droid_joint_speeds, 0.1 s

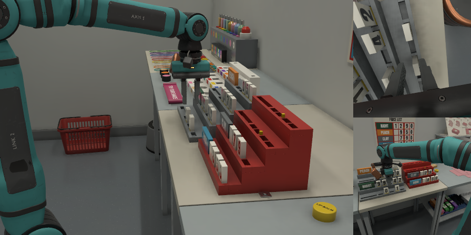R joints -45 -8 109 0 79 -62, 423 360 95, 0 -1 -100, -95 -30 0, 26. Camera 624 -823 432, -19 93 -31, 98 20 -1

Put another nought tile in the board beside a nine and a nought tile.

[-0.08, 0.01, 0.03, 0.00, -0.04, 0.08, 0.77]
